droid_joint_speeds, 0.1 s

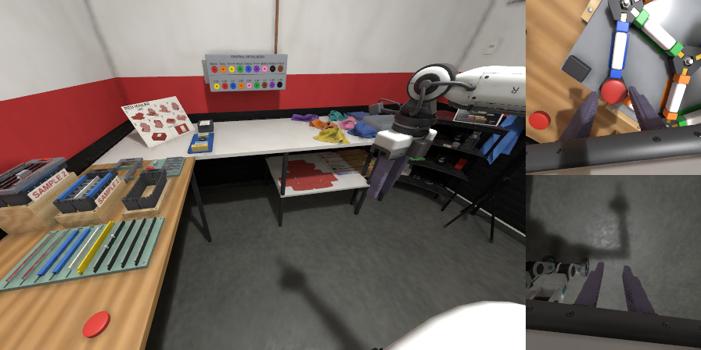R joints 12 112 -7 107 -67 89 17, 344 -480 242, 0 0 -100, -7 -100 0, 35. L joints 77 116 -92 115 -90 75 -60, 226 552 70, 0 0 -100, -86 -51 0, 57. Torso joints 395. Base. Head -26 34. Camera 150 -38 542, 74 -36 -56, -43 -90 0

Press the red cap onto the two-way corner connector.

[0.00, 0.00, 0.00, 0.00, 0.00, 0.00, 0.00, 0.73, 0.00, 0.01, 0.00, 0.02, 0.00, 0.00, 0.01, 0.86, 0.000, 0.000, 0.000, 0.00, 0.00, 0.00]
